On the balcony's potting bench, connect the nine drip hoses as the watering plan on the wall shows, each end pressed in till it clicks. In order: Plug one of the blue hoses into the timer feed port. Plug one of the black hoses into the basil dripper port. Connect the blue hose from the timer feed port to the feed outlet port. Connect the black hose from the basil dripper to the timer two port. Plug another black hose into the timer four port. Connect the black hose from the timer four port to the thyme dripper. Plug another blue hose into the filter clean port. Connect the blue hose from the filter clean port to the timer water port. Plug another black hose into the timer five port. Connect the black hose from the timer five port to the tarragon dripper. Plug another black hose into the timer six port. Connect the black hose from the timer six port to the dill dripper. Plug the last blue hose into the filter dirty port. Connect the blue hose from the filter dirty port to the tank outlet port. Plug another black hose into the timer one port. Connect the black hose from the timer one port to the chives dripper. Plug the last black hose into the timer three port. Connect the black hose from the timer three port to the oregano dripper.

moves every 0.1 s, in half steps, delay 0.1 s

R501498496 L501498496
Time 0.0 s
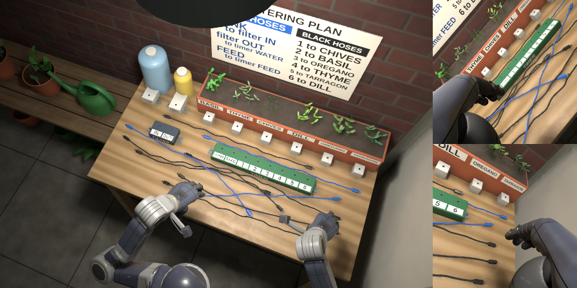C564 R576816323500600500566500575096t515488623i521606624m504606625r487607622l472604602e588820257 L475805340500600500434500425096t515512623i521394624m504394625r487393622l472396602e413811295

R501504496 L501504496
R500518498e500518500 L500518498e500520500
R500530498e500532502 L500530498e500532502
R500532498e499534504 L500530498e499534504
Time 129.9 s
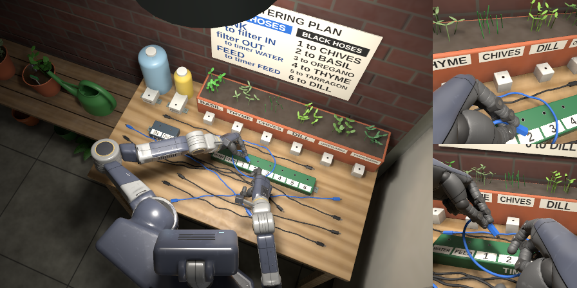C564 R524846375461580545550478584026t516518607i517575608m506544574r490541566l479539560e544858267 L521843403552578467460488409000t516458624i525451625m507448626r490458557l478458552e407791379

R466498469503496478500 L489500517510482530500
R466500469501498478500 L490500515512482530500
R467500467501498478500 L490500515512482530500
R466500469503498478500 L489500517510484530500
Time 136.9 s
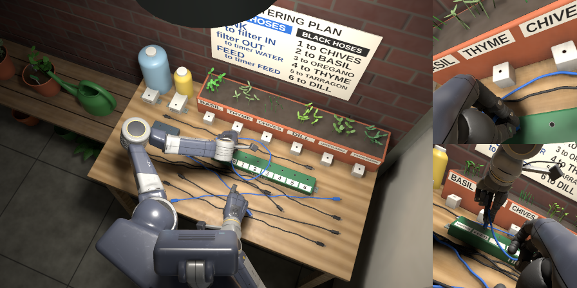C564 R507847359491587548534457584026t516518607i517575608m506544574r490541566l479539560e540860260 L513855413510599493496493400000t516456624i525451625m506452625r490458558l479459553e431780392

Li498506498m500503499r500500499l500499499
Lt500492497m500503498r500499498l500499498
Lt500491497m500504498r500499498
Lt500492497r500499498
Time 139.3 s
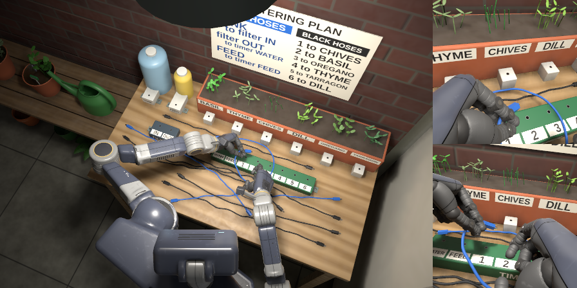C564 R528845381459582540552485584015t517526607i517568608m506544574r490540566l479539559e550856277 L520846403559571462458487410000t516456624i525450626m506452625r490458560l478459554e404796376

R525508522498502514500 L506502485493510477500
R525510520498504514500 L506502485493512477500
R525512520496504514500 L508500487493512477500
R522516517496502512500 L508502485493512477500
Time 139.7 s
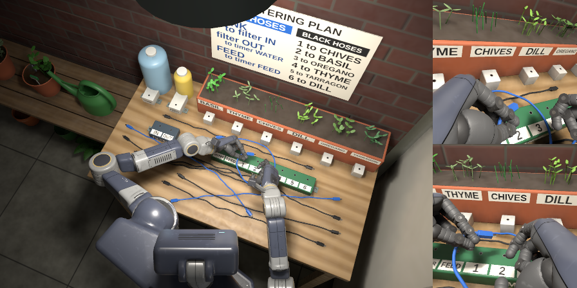C564 R533847386451578539555494583015t517526607i517568608m506544574r490540566l479539559e552854280 L522846400567557453449491415000t516456624i525450626m506452625r490458560l478459554e402812369

R518518513498502510500 L508502485493514477500
R515516510499502508500 L508502485493512479500
R511512506499502506500 L508502487493510481500
R506506503 L505500491496506487500
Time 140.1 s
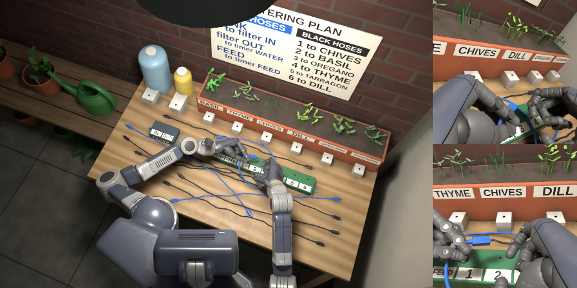C564 R537851390446575538557500582015t517526607i517568608m506544574r490540566l479539559e552854281 L524846397571542444440496420000t516456624i525450626m506452625r490458560l478459554e407828361

hold
hold
hold
hold
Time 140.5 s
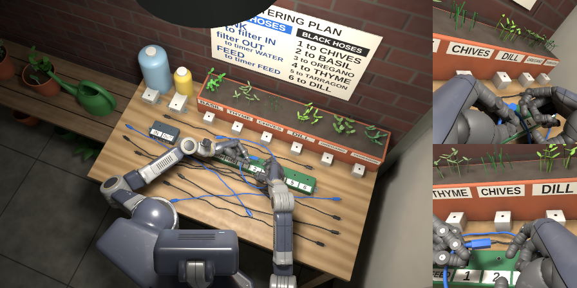C564 R537852390445575538557500582015t517526607i517568608m506544574r490540566l479539559e552854281 L525846396572539443439497421000t516456624i525450626m506452625r490458560l478459554e407829360

R500496502499492496500
R501492508499484492500
R500490510498482490500
R500490510498482488500
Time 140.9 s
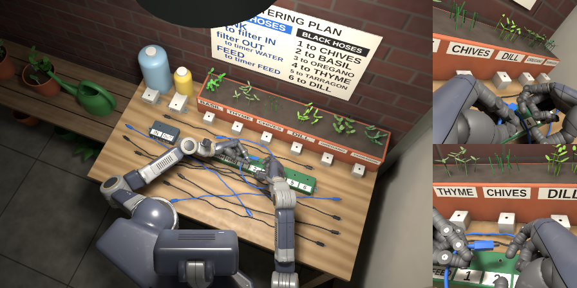C564 R537851392446577533550498586015t517526607i517568608m506544574r490540566l479539559e554853283 L525846396572539443439497421000t516456624i525450626m506452625r490458560l478459554e407829360

R498490510498482488500
R499490508498482488500
R499488508498482488500
R500490510498484488500
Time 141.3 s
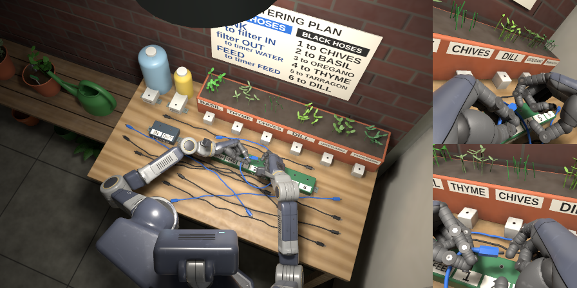C564 R537849394450584523536496593015t517526607i517568608m506544574r490540566l479539559e559848290 L525846396572539443439497421000t516456624i525450626m506452625r490458560l478459554e407829360

R498490510498484488500
R498490510498482490500
R498490510498482490500
R498490510498482488500
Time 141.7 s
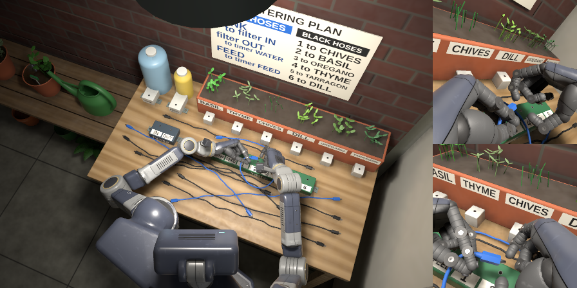C564 R537848397455588516524495597015t517526607i517568608m506544574r490540566l479539559e561844294 L525846396572539443439497421000t516456624i525450626m506452625r490458560l478459554e407829360

R497490508500482488500
R495494507500484490500
R491504507499490494500
R485512504
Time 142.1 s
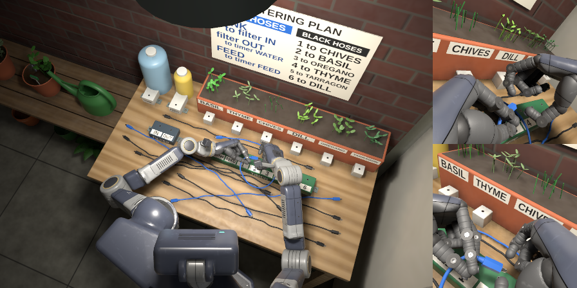C564 R536847399461592510511494599015t517526607i517568608m506544574r490540566l479539559e563840300 L525846396572539443439497421000t516456624i525450626m506452625r490458560l478459554e407829360

R484514500
R486514498500500500500
R492508499
hold
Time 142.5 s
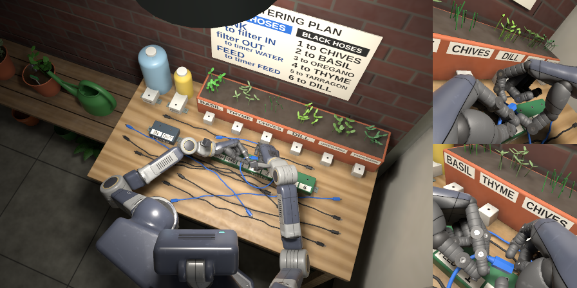C564 R533850400461592509510495599015t517526607i517568608m506544574r490540566l479539559e562840300 L525846396572539443439497421000t516456624i525450626m506452625r490458560l478459554e407829360

hold
Rt501504500i501496500
Rt501505500i501495500
Ri500495500
Ri500495500
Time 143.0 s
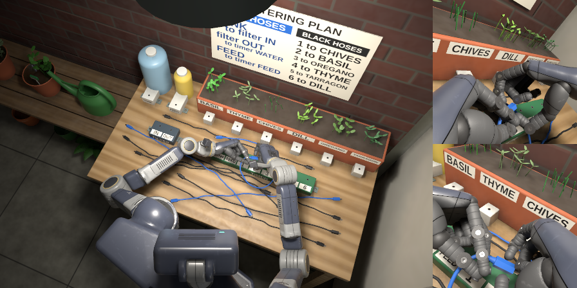C564 R533850400461592509511495599009t518530607i518564608m506544574r490540566l479539559e561840300 L525846396572539443439497421000t516456624i525450626m506452625r490458560l478459554e407829360

Rt500501500i500495500
Rt500502500i501495500
Rt500503500i501495500
Rt500504500i501495500
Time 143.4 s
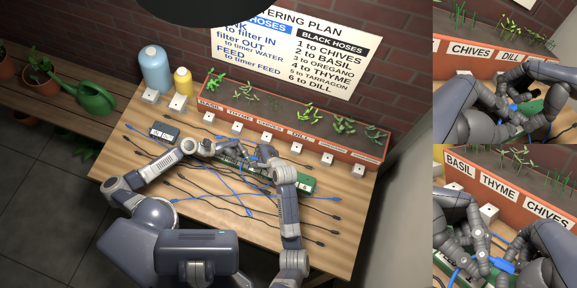C564 R533850400461592509511495599003t518533607i519558608m506544574r490540566l479539559e561840300 L525846396572539443439497421000t516456624i525450626m506452625r490458560l478459554e407829360

Rt500499499i500499499
Rt500501498i500497498m500500499r500500499l500500499
Rt501504497i501495496m500500497r500500497l501500497
Rt501506497
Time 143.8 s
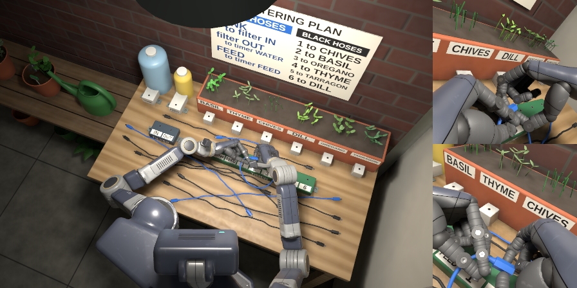C564 R533850400461592509511495599003t518532606i519557608m506544573r490540565l478539559e561840300 L525846396572539443439497421000t516456624i525450626m506452625r490458560l478459554e407829360

Rt500505498i501495497m500500497r500500497l501501497
Rt500506498i501494497m500500497r500500497l501501497
Rt500505498m500500497
Rm500500497r500500497l500500498
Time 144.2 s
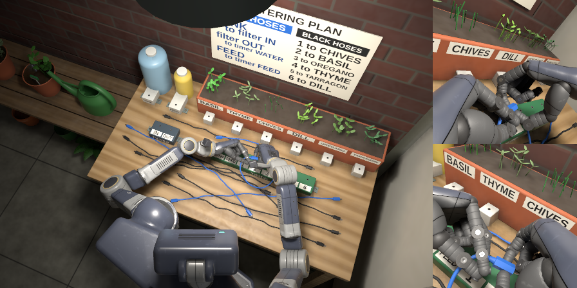C564 R533850400461592509511495599001t518534606i519556608m506544568r490540561l479540554e561840300 L525846396572539443439497421000t516456624i525450626m506452625r490458560l478459554e407829360

hold
Rm500500497r500501497l500500498 Lm500501499r500500501
L497498495t499502500i499499500m500496500r500500502l501500501
Rm500500497l500501498 L493496495t499512501i500489501m500485501r500500503l501502503
Rm500501498r499501499 L489496494t499519500i500484500m501479500r500499503l500501503
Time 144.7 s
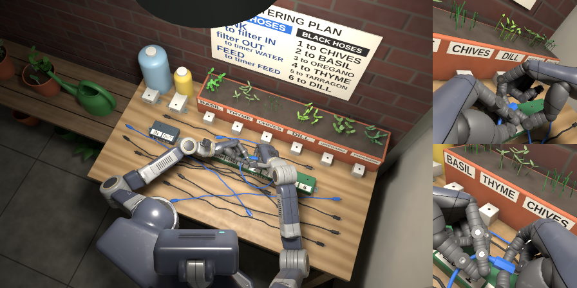C564 R533850400461592509511495599001t518534606i519556608m506544565r491541557l479540552e561840300 L524846396572539443439497421000t516459624i525448626m506448625r490458562l479460556e407829360

L486494496t499518500i499481499m500482500r500500502l500500503e492492499
L486494496r500500502l500500502
Rm500501499r500501499l500501499 L488496496i499490499
L488496496i499494500
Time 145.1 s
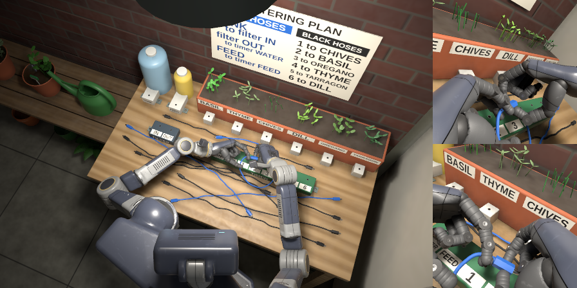C564 R533850400461592509511495599002t518534606i519557608m506545563r490542557l478541551e561840300 L521845396572539443439497421032t515476624i524430625m506429625r490458564l478461559e405828358

L488494496r500501501l500500501
L486492500
L481490505m500503499r500501501
L480488513i500501500
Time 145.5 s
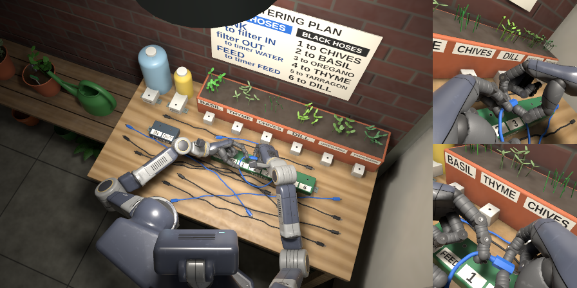C564 R532850400461592509510495599002t519534606i519557608m506545563r490542556l478542551e561840300 L519844396572539442438497421035t515477624i523426625m506427626r490459565l478461559e404828357

L481488517500500500500i500502501m501504499
L485488518i500503501m501504499
L492490515i500503500m500501500
L497494508m500499501
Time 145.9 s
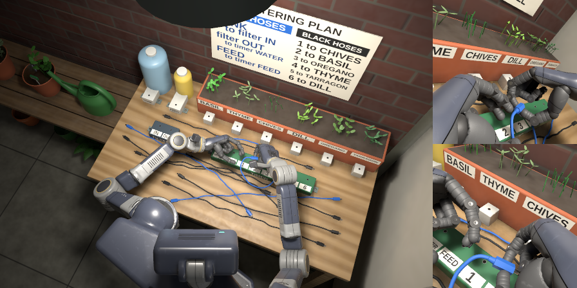C564 R533850400461592509511495599002t518534606i519556608m506545563r490542556l478542551e561840300 L515842400572539442438497421032t515477624i524429626m507431625r490460566l478461560e403827358

hold
Lm500499500
hold
Lm500501500
R501498496501506504500 L504492499502502502500t501495499i500502500m500503499l501500499
R499498496504514511500 L510488500502504502500t500498500m500501500l501500500
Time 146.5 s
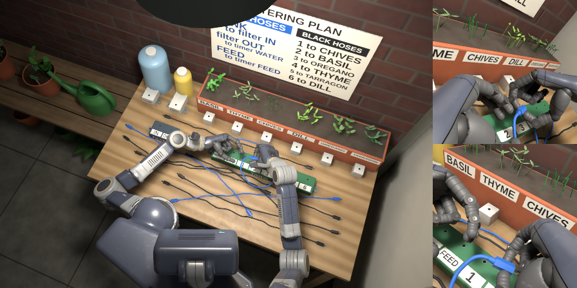C564 R533850400461592509511495599002t518534606i519556608m506545563r490542556l478542551e561840300 L515842400572539442438497421031t515477624i523430625m507431625r490460566l478461560e403827358

R497500495506518513500 L512486500502504502500t500496500m500501500
R499500496504518513500 L512484500504504503500t500502500i500499500m500499500
R497498493504518513500 L510484500504506503500t500501500i501500500
R497500493506518513500 L512486500502506502500
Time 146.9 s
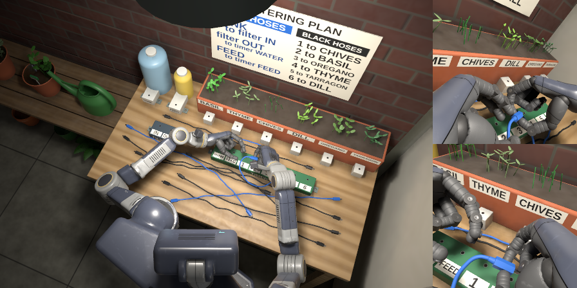C564 R532850400454587518525493597002t518534606i519556608m506545563r490542556l478542551e559844296 L517839401569542441436497424028t515474624i523431625m507432625r490460566l479461559e404824362

R497500495506518513500 L512488500502504502500i500501500e507482523
R497500495504518513500 L510492500504504503500
R497500493504518513500 L510494500504504503500
R497498493506518513500 L510494500502504502500
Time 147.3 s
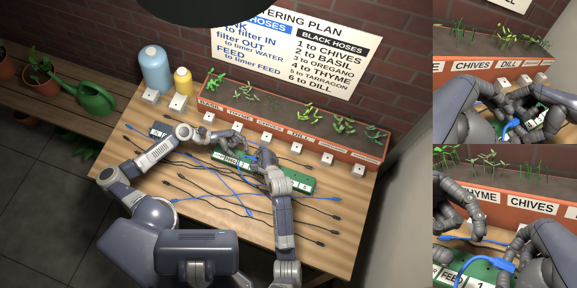C564 R531850399448580529540493591002t518534606i519556608m506545563r490542556l478542551e555849291 L520837402565544438432497426028t515475624i524432625m507431625r490460566l479461559e406820367

R497500495504518515500 L510496500502504502500
R497500495504518515500 L510498500504504503500
R497500495504518513500 L510500500503504505500
R497500493506518513500 L510502500
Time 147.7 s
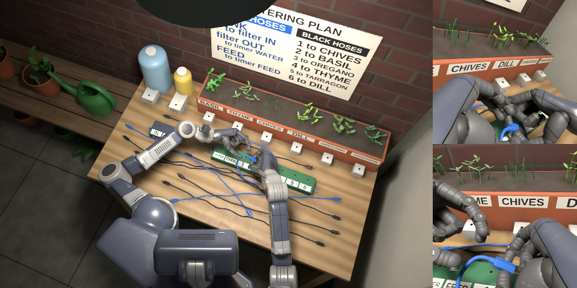C564 R530850399445574538552495585002t518534606i519556608m506545563r490542556l478542551e553851288 L522837402563547437430497428028t515475624i524432625m507431625r490460566l479461559e408819370

R495500493506518513500 L510502500502504502500
R495502495504516513500 L510500498
R497500495504516513500 L508500499502502502500
R497500495504514511500 L506502499502502502500
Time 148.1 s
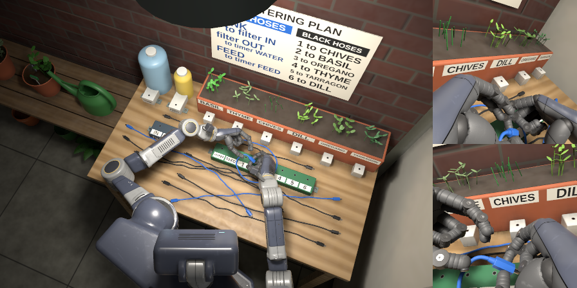C564 R529850399443567548563498578002t518534606i519556608m506545563r490542556l478542551e549853284 L524837402560548436429496430028t515475624i524432625m507431625r490460566l479461559e410818372

L505500497
hold
R501496496500502500500 L500498498
hold
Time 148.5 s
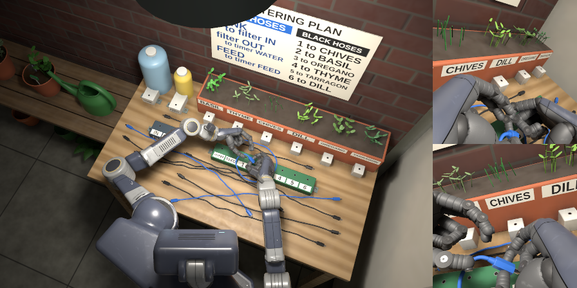C564 R529850399443565551567500574002t518534606i519556608m506545563r490542556l478542551e548854283 L524838403559549436428496431028t515475624i524432625m507431625r490460566l479461559e411818373

hold
R500500498 L503512492501500496500t500496500i500503500m500503500
L506524489499498492500t500497500i500501500m500501500
L506530489497496491500t501493498i500503499m500503499r500500498l500500498
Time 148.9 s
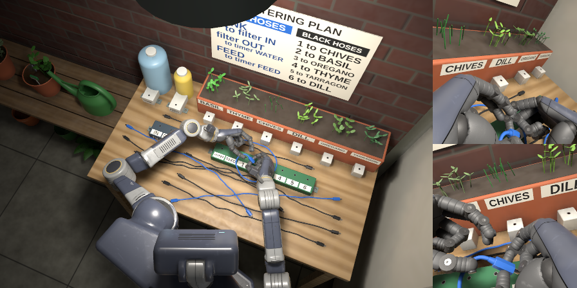C564 R529850399444565552567500574002t518534606i519556608m506545563r490542556l478542551e548854282 L525840402560548436428497430025t515473624i524433625m507433625r490460566l479461559e411819372

L505526491497496491500t501500500i500501500m500500501r500500501l500501500
L503514492t500497500i500502500m500502500r500500499l500500499
Lt500494499i499503499m500503499r500500497l500500498
L501500496500500500500t499501500i500499500m500501500r500500501l500500501
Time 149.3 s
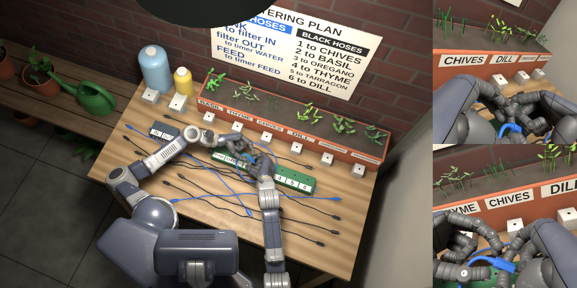C564 R529850399444565552567500574002t518534606i519556608m506545563r490542556l478542551e548854283 L526844401564544437430500429020t516470624i524435625m507434625r490460565l479461559e412826368

Lt500498500i500501500m500502500r500500501l500500501
L500498498t500502501i500498501m500499501r500500502l500500502
Lt500496500i500501500m500501500r500500499l500500499
Lt500503501i500499501m500499501r500500501l500500501
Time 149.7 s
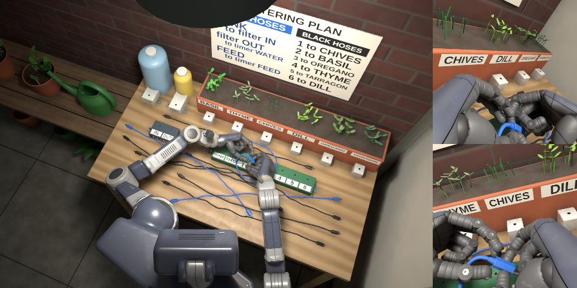C564 R529850399444565552567500574002t518534606i519556608m506545563r490542556l478542551e548854283 L526844401564544437430500429018t515468624i523436625m507435625r490460565l479461559e412826368

Lt500498500i500503500m500504500
Lt500497500i500504500m500505500
Lt500496500i500505500m500505500
Lt500497500i500505500m500505500
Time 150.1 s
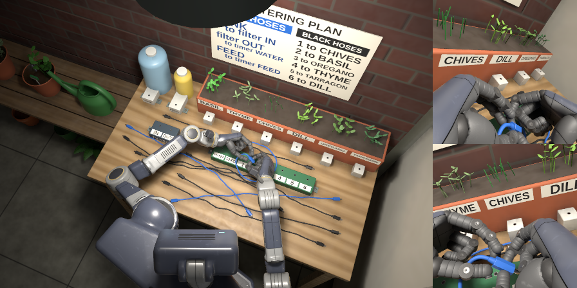C564 R529850399444565552567500574002t518534606i519557608m506545563r490542556l478542551e548854283 L526844401564544437430500429012t515466624i523439625m507439625r490460566l478461560e412826368

Lt500497500i500505500m500505500
Lt500496500i500505500m500505500
Li500505500m500505500
Lt499496500i500500499m500505500
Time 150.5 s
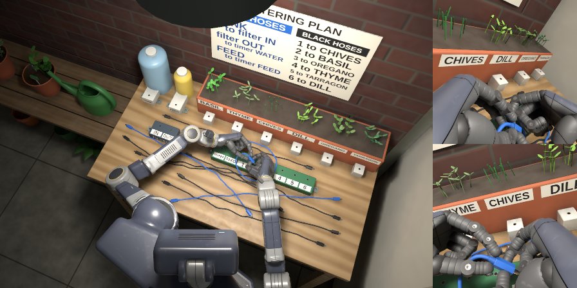C564 R529850399444565552567500574002t518534606i519556608m506545563r490542556l478542551e548854283 L526844401564544437430500429003t515463625i524444626m507446626r490460566l478461560e412826368

Lt500501500m500506500
Li500498500m500506500
Lt500496499i500501500m499502498l501500499
Lt500493499i500503500m499502498r500500498l501500498
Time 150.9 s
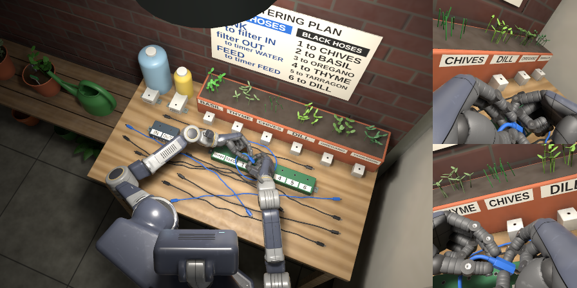C564 R529850399444565552567500574002t518534606i519556608m506545563r490542556l478542551e548854283 L526844401564544437430500429003t516464625i524443625m507450627r490460566l478461560e412826368

Lt500493498r500500497l501500497
hold
Lt500495498i499503499r500500497l500500498
Ll500499498
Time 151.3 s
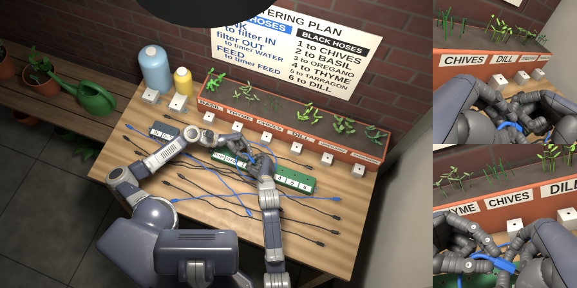C564 R529850399444565552567500574002t518534606i519556608m506545563r490542556l478542551e548854283 L526844401564544437430500429000t516461624i524444626m506450625r490460563l479461557e412826368

Lr500499498
Lt500495499
Lt500498499i500500499m500498500r499500500l500500501
Lt500503500i500496500m501491501r500500502l500500502
Lt500507500i500494500m500488501r500499503l500500503
Rt501504499i501493497r500501500 Lt500508500i500494500m500488500r500499503l500500502
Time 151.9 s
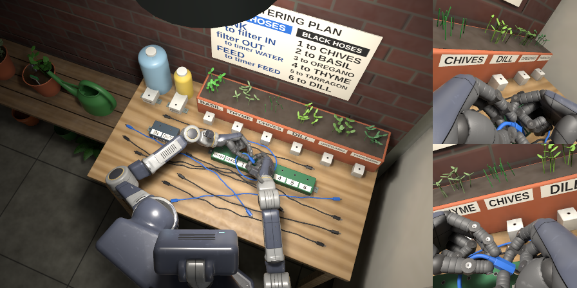C564 R529850399444565552567500574002t518534606i519556608m506545563r490542556l478542551e548854283 L526844401564544437430500429002t515462624i524443625m506448625r490459562l479460556e412826368

Lt500506500m500494500r500500502l500500502
Lt500502500
Lr500501501l500501501
hold
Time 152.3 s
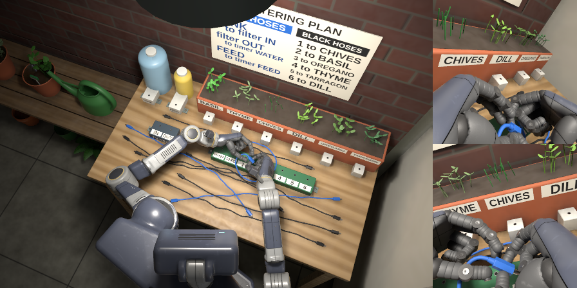C564 R529850399444565552567500574002t518534607i519556608m506545563r490543556l478542550e548854283 L526844401564544437430500429018t515469624i524437625m506437625r490460566l478461559e412826368

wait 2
L503498494
L505500493
L505500493e501496504
Le499494504
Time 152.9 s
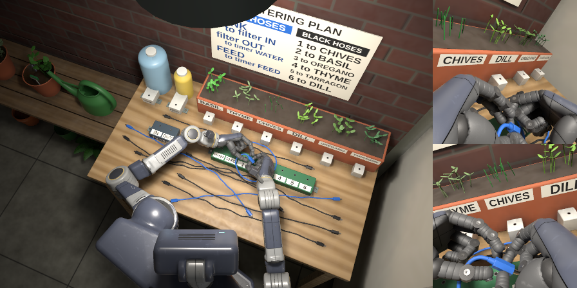C564 R529850399444565552567500574002t518534607i519556608m506545563r490543556l478542550e548854283 L526844400564544437430500429018t515469624i524437625m506437625r490460566l478461560e412826368

hold
hold
Lt500495500i500504500m500505500
hold
Li500504500m500505500
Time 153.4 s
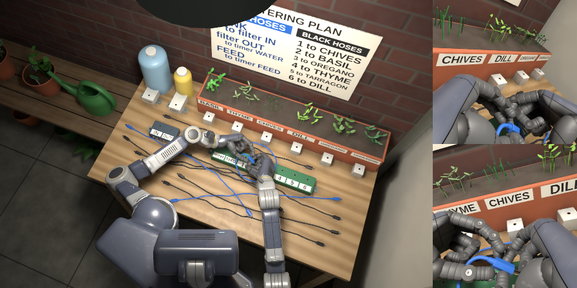C564 R529850399444565552567500574002t518534607i519556608m506545563r490543556l478542550e548854282 L527844400564544437430500429016t515468624i524438625m506438625r490460566l478461560e412826368

Lt499500500i500504500m500506500
Li500504500m500505500
L500498498i500505500m500501500
Li500505500m500499499
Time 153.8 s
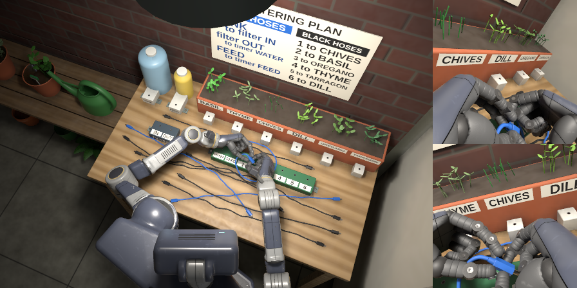C564 R529850399444565552567500574002t518534607i519556608m506545563r490543556l478542550e548854282 L527844400564544437430500429008t515467625i524443625m506444626r490460566l478461560e412826368

Li500505500
Li500506500
Li499506499
Lt500497499i499502499m500501500
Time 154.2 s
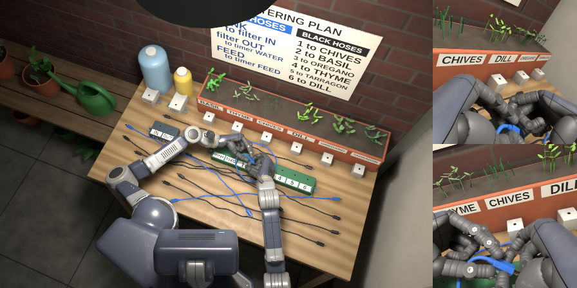C564 R529850399444565552567500574002t518534607i519556608m506545563r490543556l478542550e548854282 L527844400564544437430500429007t515467625i525448626m506443625r490460566l478461560e412826369

Lt501492498i498503498m500503499r500500499l501500499
Rt501506497 Lt501489497i498504498m500504498r500500497l501500497
hold
Lm500504499r500500497l501500497
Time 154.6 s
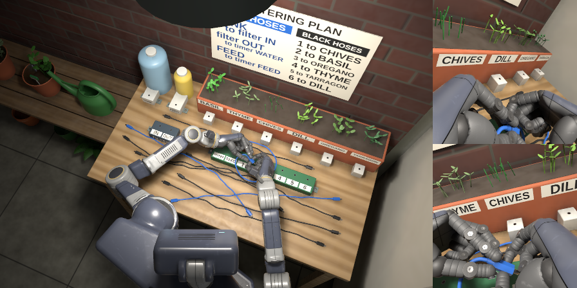C564 R529850399444565552567500574002t518533607i519556608m506545563r490543556l478542550e548854282 L527844400564544437430500429004t514466624i523451625m506444625r490460565l479461558e412826369

Lr500500497l501499497
hold
Li499503499r500500497l500500498
Ll500500498
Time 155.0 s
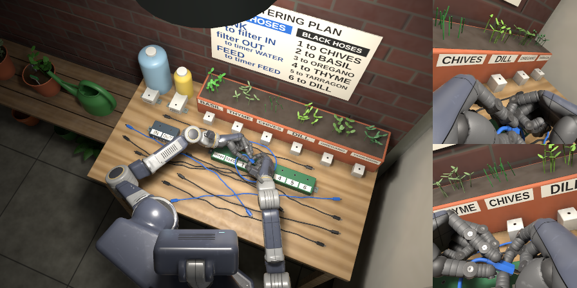C564 R529850399444565552567500574002t517534607i519556608m506545563r490543556l478542550e548854282 L527844400564544437430500429004t514466624i523451625m507445625r490460561l479460554e412826369

Lt502490498i500502499m499503499
Lt502495499i501495501m499499500r500500502l500500502
Lt501501500i501492500m500494500r499499505l500499504
Lt501503500i500490500m500493500l500501505
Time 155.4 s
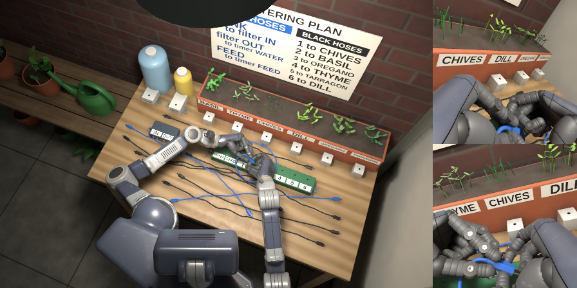C564 R529850399444565552567500574002t517534607i519556608m506545563r490543556l478542550e548854282 L527844400564544437430500429005t514466625i524450626m506443625r491460560l479460554e412826369

Li501487499m500494500r500500504l500501504
Lt500503500i500489499m500497500r500500502
Lt500501500i500495500m500499500r500500502
Li499500500r500500501
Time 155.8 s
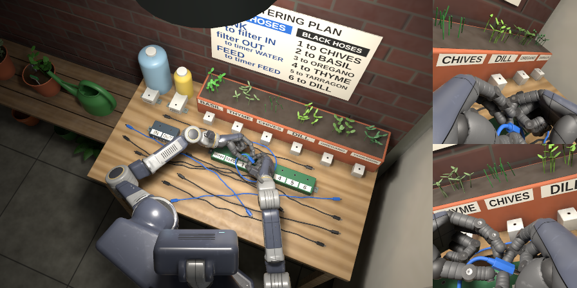C564 R529850399444565552567500574002t518534607i519556608m506545563r490543556l478542550e548854283 L527844400564544437430500429018t515469625i524436625m506437625r490460565l479461559e412826369

hold
Li500502500
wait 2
L498500498
L496500497
L496498497
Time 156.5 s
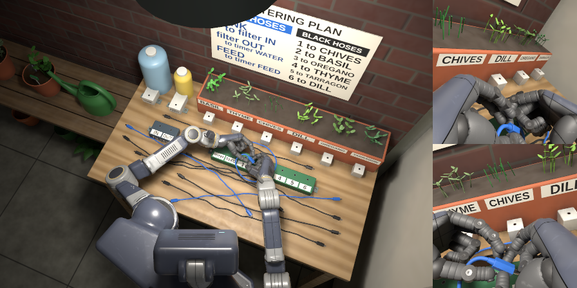C564 R529850399444565552567500574002t518534607i519556608m506545563r490543556l478542550e548854283 L526844400564544437430500429017t515469625i524438625m506437625r490460566l479461559e412826368

L499498496
hold
hold
Lt500495500i500503500m500504500
Lt500494500i500504500m500505500
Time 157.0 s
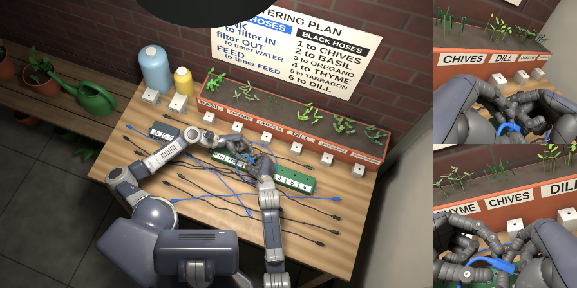C564 R529850399444565552567500574002t518534607i519556608m506545563r490543556l478542550e548854283 L526844400564544437430500429017t515469625i524438625m506437625r490460566l479461559e412826368

Lt500494500i500504500m500505500
Lt500494500i500505500m500505500
Lt500498500i500505500m500505500
Lt500500499i499500500m500505500
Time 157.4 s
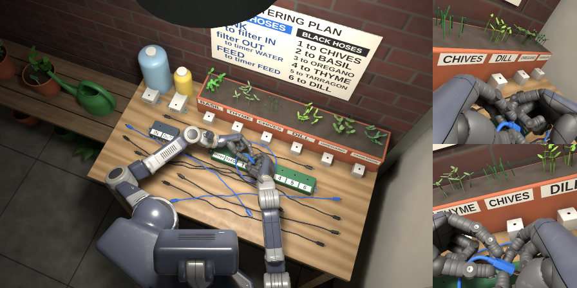C564 R529850399444565552567500574002t518534607i519556608m506545563r490543556l478542550e548854283 L526844400564544437430500429006t515464625i524442626m506443626r490460566l479461559e412826368

Li499499500m500506500
Lm500506499
Lm500507499
Lt500497499i500502499m500503498
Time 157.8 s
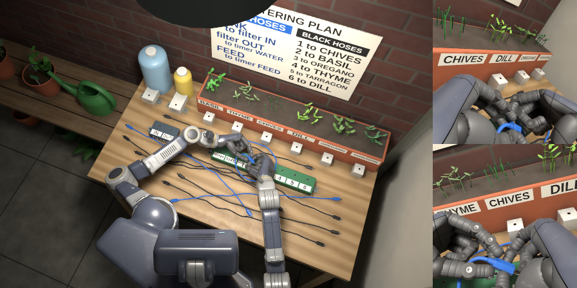C564 R529850399444565552567500574002t518534607i519556608m506545563r490543556l478542550e548854282 L526844400564544437430500429006t515465625i523442626m506447627r490460566l479461559e412826368

Lt500492498i500505498m500504497r500500499l500499499
Lt500489497i499506498m499505496r500500497l501500497
Lt500491498i499505499m499505498l501499497
Lt500494498i499504499m500504498r500500497
